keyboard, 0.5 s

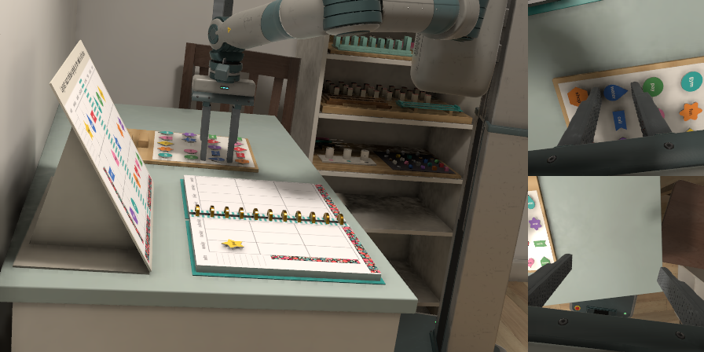R -83 247 2074, 0 100 0, 12 0 99, 128. L -50 456 1663, 0 100 0, -99 0 -11, 45. Base. Camera 478, 3 28 96, 99 -11 0

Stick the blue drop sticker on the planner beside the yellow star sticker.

L> r6 s1 x15
